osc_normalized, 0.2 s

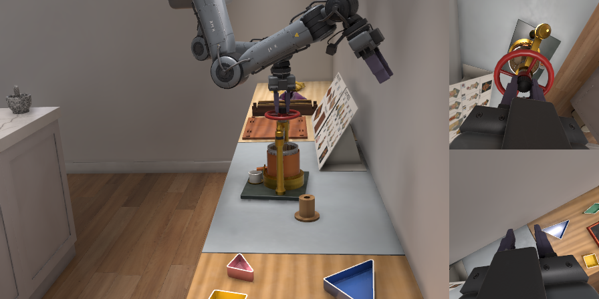R 530 -404 515, 52 -17 -84, -31 -95 0, 43. L 254 95 314, 0 0 -100, -99 -14 0, 28. Base. Camera 300 -1762 758, -14 94 -30, 99 13 -5

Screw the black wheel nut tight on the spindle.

[0.000, 0.000, 0.000, 0.000, 0.000, 0.000, 0.10, 0.000, 0.000, 0.000, 0.009, 0.004, -0.601, 0.98, 0.000, 0.000, 0.000]
